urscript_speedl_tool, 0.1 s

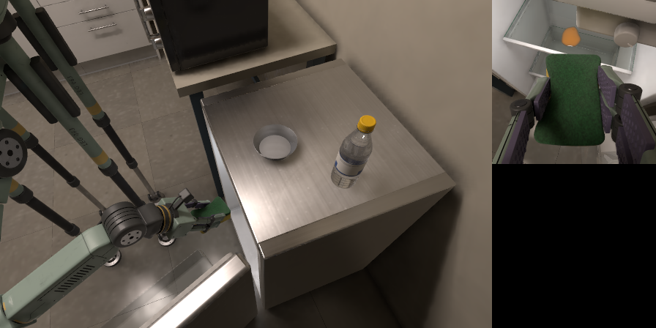R -136 706 323, 56 71 42, 60 0 -80, 48. Camera 1491, -5 83 56, 100 6 0

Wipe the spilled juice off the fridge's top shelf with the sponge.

speedl(in_tool([-0.076, -0.064, 0.210, -0.04, 0.08, 0.02]), a=5)
rq_move(154)
